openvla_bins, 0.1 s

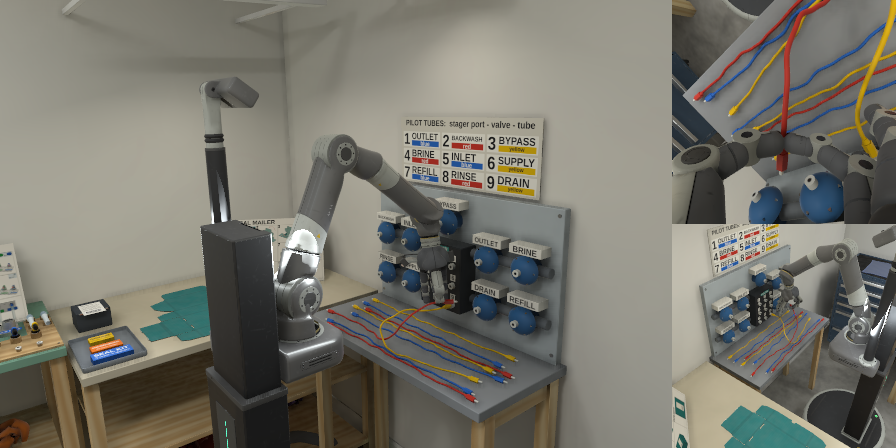R 320 242 1662, 14 99 2, 7 -3 100, 0, tips 0 -12 158, 30 95 176, 0 9 160, -30 95 176. Base. Camera 810, -4 -97 -23

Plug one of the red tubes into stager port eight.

125 126 136 121 116 123 0 128 128 128 128 128 128 128 128 128 128 128 128 128 128 128
